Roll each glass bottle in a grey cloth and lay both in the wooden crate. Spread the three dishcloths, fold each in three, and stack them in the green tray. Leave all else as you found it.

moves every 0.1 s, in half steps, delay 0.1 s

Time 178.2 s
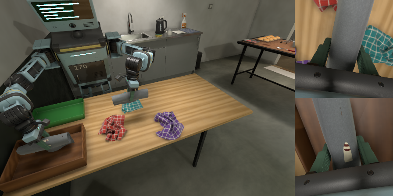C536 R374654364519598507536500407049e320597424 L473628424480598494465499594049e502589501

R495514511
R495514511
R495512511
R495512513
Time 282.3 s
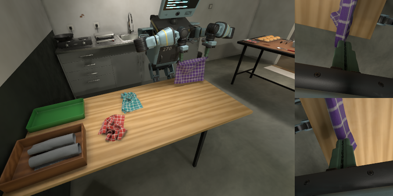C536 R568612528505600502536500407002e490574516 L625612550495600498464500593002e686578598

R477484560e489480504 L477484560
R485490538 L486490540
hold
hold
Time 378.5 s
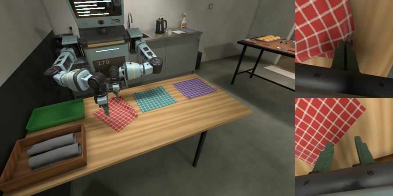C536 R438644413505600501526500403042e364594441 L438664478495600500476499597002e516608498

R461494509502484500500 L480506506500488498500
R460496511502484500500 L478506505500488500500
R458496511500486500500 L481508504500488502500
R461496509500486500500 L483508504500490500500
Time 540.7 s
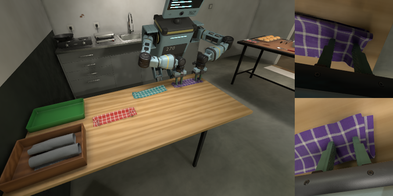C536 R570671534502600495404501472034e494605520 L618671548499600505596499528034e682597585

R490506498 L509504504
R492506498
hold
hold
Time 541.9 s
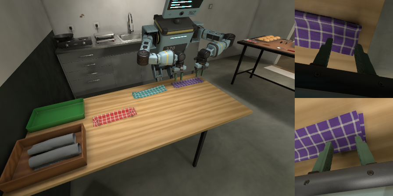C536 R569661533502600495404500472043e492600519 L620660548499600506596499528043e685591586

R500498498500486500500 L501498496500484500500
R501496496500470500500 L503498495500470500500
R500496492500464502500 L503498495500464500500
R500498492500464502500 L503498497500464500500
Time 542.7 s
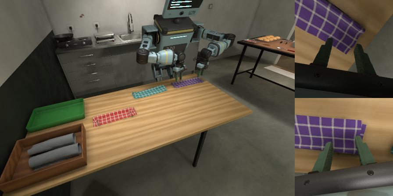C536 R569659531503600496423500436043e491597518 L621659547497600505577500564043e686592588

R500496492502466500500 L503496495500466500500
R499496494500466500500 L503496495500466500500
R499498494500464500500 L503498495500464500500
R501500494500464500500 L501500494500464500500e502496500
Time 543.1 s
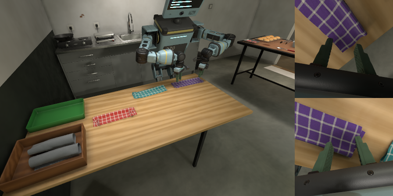C536 R568659530504600497442500418043e490596518 L622659546495600504557500582043e686592589

R503502495500466500500 L501504496500466500500
R505506497502466500500 L499506496502466499500
R507508498504466501500e507494498 L499508496502466499500
R507510498504466501500 L498508493502466499500
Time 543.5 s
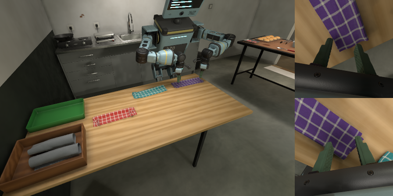C536 R569659529504600500466501406043e490595518 L622659545495600503534499594043e686592589

R507508498502466499500 L498510493504466501500
R507510498502464499500 L497510495504466501500
R507510496504464501500 L497510495502466499500
R509510498504466501500 L498510493502466499500
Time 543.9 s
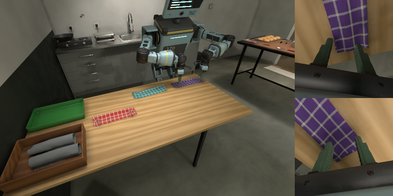C536 R571661528504600503492503400043e492595518 L621661543494600504509496600043e686594588

R507510498502466499500 L498510493504466501500
R507510498502466499500 L497508495504464501500
R507508496504466501500 L497508495502464499500
R507508498504468501500 L497510495502468499500
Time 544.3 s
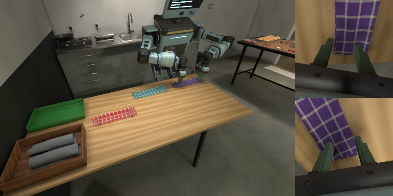C536 R572664528503600506517506402043e494596518 L621663542493600505482494598043e685596587

R504506499502480500500 L499506498502480500500
hold
L500500500
hold
R500504500 L500504500
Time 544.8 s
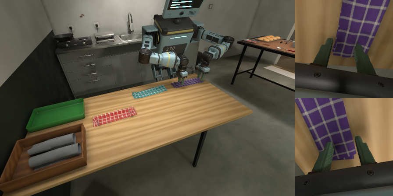C536 R573664527502600508529507405043e496596517 L620664542492600505470493595043e684598587

R500518500 L500518500
R498532501 L500532502
R498532501 L500532502
R500522500 L500522500
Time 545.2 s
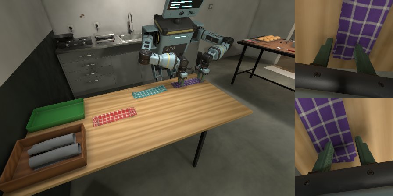C536 R573668528502600508529507405043e496598518 L620668542492600505470493595043e684599587

R500512500 L498512500
R500504500
L500500500
hold
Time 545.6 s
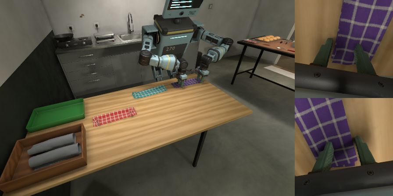C536 R573671528502600508529507405043e496600518 L620671542493600505470493595043e683601587

hold
R500502500 L500502500
R500506500 L500506500
R500510500 L500508500
R500510500 L500510500
hold
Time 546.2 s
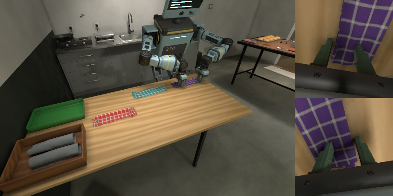C536 R573672528502600508529507405043e496600518 L620672542493600504470494595043e683601587

R500510502500500500493 L500508502502500500494
R499508504 L499508504
R498508510502500500493 L496508507502500500487
R497508512 L495508511
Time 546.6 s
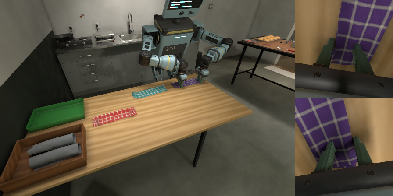C536 R573672527502600507529506404037e496600518 L620672541493600504470494595037e683601587

R496508509502500500492 L497506512502500500493
R496506509 L497506512
R496508507500500500493 L498506508502500500493
R496508507 L498508510
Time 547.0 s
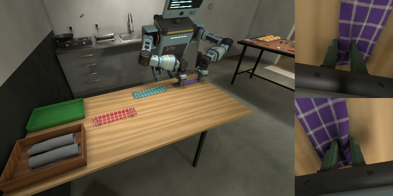C536 R573672530502600508529507405017e496601518 L619672544493600505470493595017e683602588

R494508507500500500492 L500508508500500500492
R493508511502500500492 L499508512500500500492
R494508509 L499508512500500500494
R494508507501500502495 L500508510502500500494
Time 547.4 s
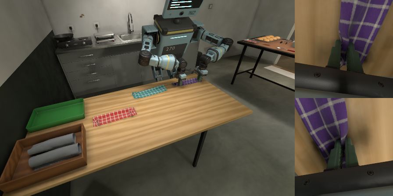C536 R572672531503600508529506405007e495601518 L619672545493600504470494595012e684602588

L501508506502500500495
R497510503 L501508502502500500495
R497508503500500500500 L501508502500500500495
hold
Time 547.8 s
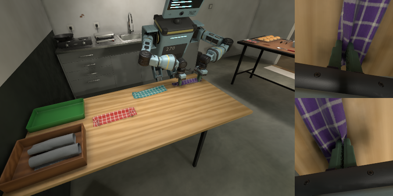C536 R572672532502600508529507405003e495601518 L619671546492600505471493595010e684602588

hold
hold
R497496503 L501494504502500499500
R497482505 L501480506
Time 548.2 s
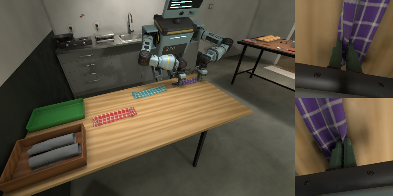C536 R572672532503600508529506405003e495601518 L619671546492600504471494595009e684602589

R497470505 L499468504
R499466506 L499466504
R499466504 L499466504
R498466501 L499466504502500500500
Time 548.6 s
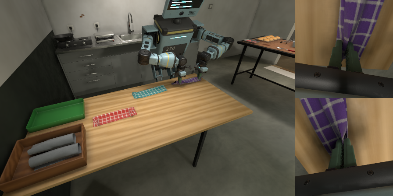C536 R571665533503600508529507405003e494598518 L618665547493600505471493595009e685599589

R498466500502502500500 L499466506
R500466502 L497466505
R499466504 L497466503
R500466502 L499466504
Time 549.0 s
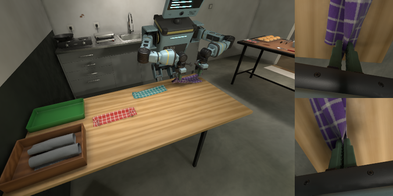C536 R571658533502600509529508404003e494595517 L618657548493600506471493595009e686596589

R500466502 L499466504
R500468502 L499468504
R500480502 L499482504
hold
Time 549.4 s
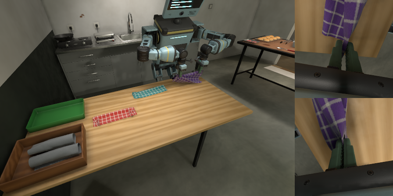C536 R571651534502600508529507404003e493591517 L618650549493600506471492595009e686592589

L500500500
hold
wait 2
R500512502 L500512500
R497524503 L500524502
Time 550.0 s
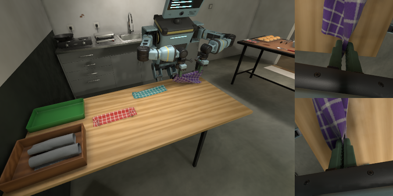C536 R571651534502600509529508404003e493591517 L618650549493600506471492595009e686592589

R497528503 L499530504
R498526501e500506502 L499528504
R500528502 L500528502
R500528500 L500530500
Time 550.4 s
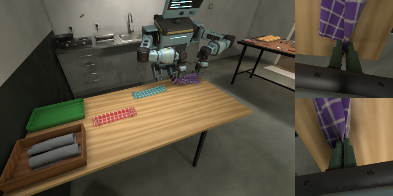C536 R570656534502600509529508404003e493593517 L618656549493600506471492595009e686595589

R501530496 L501532496
R502528490 L504530493
R503530486 L505530489
R506530485 L505530487e495508495
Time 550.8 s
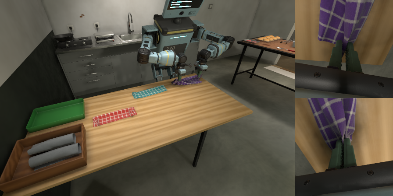C536 R571662534502600509529508404003e493596518 L618662549493600506471492595009e686598589

R507528481498500500500 L504530484
R507526481 L506528485
R503516486 L504516491
L503506497498500500500
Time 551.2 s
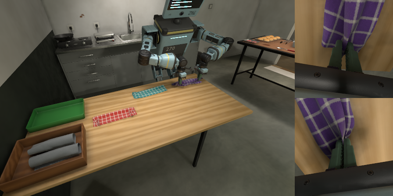C536 R572668530502600508529507404003e495599518 L619669546493600506471492595009e684600588

hold
hold
hold
L501500496502500500534
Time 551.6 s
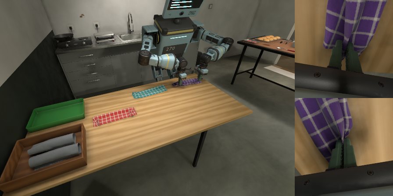C536 R572669529502600508529507404003e495600518 L619669545493600505471493595009e684601588

L501500494
L502498492500500500500
L502498492
L502498492
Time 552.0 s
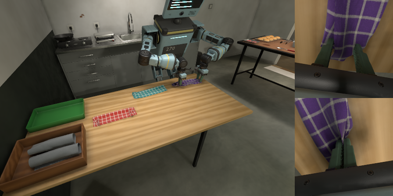C536 R572669529502600508529507404003e495600518 L620669544493600506471492595043e684601588

L504498493
L504498493
L501496494
L498488493
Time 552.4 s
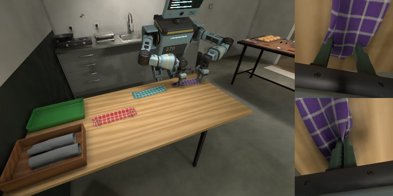C536 R572669529502600508529507404003e495600518 L620669543493600506471493595043e684600588

L495480495
L493476494
L493476494
L495484497
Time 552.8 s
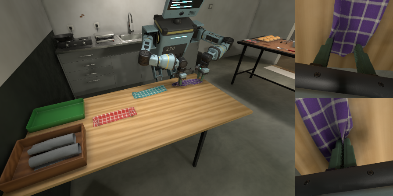C536 R572669529502600508529507404003e495600518 L619665541493600506471493595043e683599586

hold
hold
hold
L498512493
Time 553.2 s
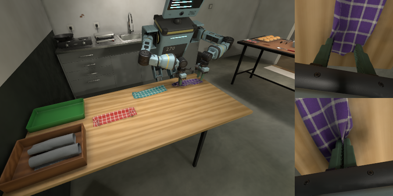C536 R572669529502600508529507404003e495600518 L619663541493600506471493595043e683598586

L493524486
L490530483
L490528483
L494524490
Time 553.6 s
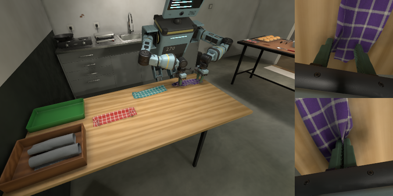C536 R572669529502600508529507404003e495600518 L617668538493600506471492595043e681600584

L499518498
L500510500
hold
hold
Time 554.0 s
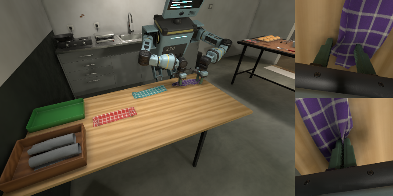C536 R572669529502600508529507404003e495600518 L617671537493600506471493595043e679602583

hold
L500502500
L500506500
L500508500
L500510502
L500508502
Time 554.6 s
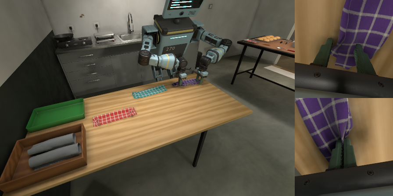C536 R572669529502600508529507404003e495600518 L617671537493600505471493595043e679602583

hold
L499508504502500500493
L499508506
L498506510502500500493
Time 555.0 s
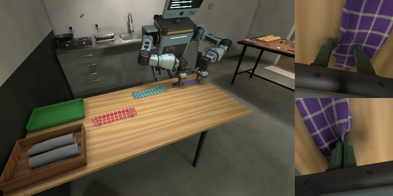C536 R572669529502600508529507404003e495600518 L617672537493600505471494595037e679602583

L495506513
L498506510502500500493
L498506510
L498508508500500500493
